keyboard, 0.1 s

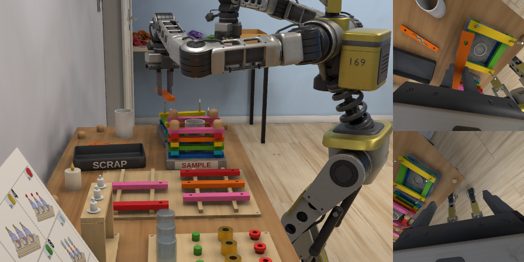R 109 266 1834, 0 100 0, 50 0 87, 110. L -97 342 1627, 0 100 -1, 95 0 32, 21. Base. Camera 509, 0 28 96, 100 -1 0

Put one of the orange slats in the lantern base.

L> d2 f7 w13 e2 x21
